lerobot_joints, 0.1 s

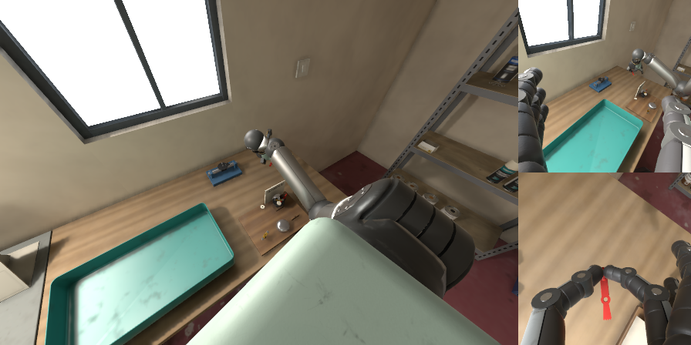R joints 14 27 8 102 -32 -108 165, 531 -519 141, 12 -58 -81, -86 -47 21, 0, tips 0 -10 143, 23 78 145, 0 6 144, -23 77 145. L joints 2 51 56 131 -81 39 173, 396 287 499, 47 -87 -16, -87 -48 5, 126, tips 0 76 145, 23 -74 147, 0 -74 147, -23 -74 147. Torso joints 784. Base. Head -42 47. Camera 112 -53 710, 51 -45 -73, -67 -74 0
{"right_j1.pos": 13.8, "right_j2.pos": 26.6, "right_j3.pos": 8.3, "right_j4.pos": 102.1, "right_j5.pos": -32.4, "right_j6.pos": -107.8, "right_j7.pos": 165.2, "right_grip.pos": 0, "right_thumb_x.pos": 0.0, "right_thumb_y.pos": -10.4, "right_thumb_z.pos": 143.5, "right_index_x.pos": 23.0, "right_index_y.pos": 78.0, "right_index_z.pos": 144.8, "right_middle_x.pos": 0.0, "right_middle_y.pos": 6.0, "right_middle_z.pos": 144.1, "right_ring_x.pos": -23.0, "right_ring_y.pos": 77.2, "right_ring_z.pos": 145.1, "left_j1.pos": 2.3, "left_j2.pos": 50.7, "left_j3.pos": 56.4, "left_j4.pos": 131.3, "left_j5.pos": -80.6, "left_j6.pos": 38.8, "left_j7.pos": 172.6, "left_grip.pos": 100, "left_thumb_x.pos": 0.0, "left_thumb_y.pos": 75.8, "left_thumb_z.pos": 144.9, "left_index_x.pos": 23.0, "left_index_y.pos": -74.1, "left_index_z.pos": 146.5, "left_middle_x.pos": 0.0, "left_middle_y.pos": -74.1, "left_middle_z.pos": 146.5, "left_ring_x.pos": -23.0, "left_ring_y.pos": -74.1, "left_ring_z.pos": 146.5, "t1.pos": 783.8, "forward.pos": 0.0, "left.pos": 0.0, "turn_left.pos": 0.0, "pan.pos": -41.9, "tilt.pos": 47.1}

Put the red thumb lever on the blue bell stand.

{"right_j1.pos": 24.2, "right_j2.pos": 31.0, "right_j3.pos": -11.2, "right_j4.pos": 92.7, "right_j5.pos": -16.3, "right_j6.pos": -111.4, "right_j7.pos": 171.8, "right_grip.pos": 0, "right_thumb_x.pos": 0.0, "right_thumb_y.pos": -0.8, "right_thumb_z.pos": 139.3, "right_index_x.pos": 23.0, "right_index_y.pos": 78.0, "right_index_z.pos": 144.8, "right_middle_x.pos": 0.0, "right_middle_y.pos": -7.6, "right_middle_z.pos": 137.5, "right_ring_x.pos": -23.0, "right_ring_y.pos": 77.3, "right_ring_z.pos": 145.1, "left_j1.pos": 2.4, "left_j2.pos": 50.8, "left_j3.pos": 56.4, "left_j4.pos": 131.3, "left_j5.pos": -80.6, "left_j6.pos": 38.9, "left_j7.pos": 172.7, "left_grip.pos": 100, "left_thumb_x.pos": 0.0, "left_thumb_y.pos": 75.8, "left_thumb_z.pos": 144.9, "left_index_x.pos": 23.0, "left_index_y.pos": -74.1, "left_index_z.pos": 146.5, "left_middle_x.pos": 0.0, "left_middle_y.pos": -74.1, "left_middle_z.pos": 146.5, "left_ring_x.pos": -23.0, "left_ring_y.pos": -74.1, "left_ring_z.pos": 146.5, "t1.pos": 782.7, "forward.pos": 0.0, "left.pos": 0.0, "turn_left.pos": 0.0, "pan.pos": -41.8, "tilt.pos": 47.1}
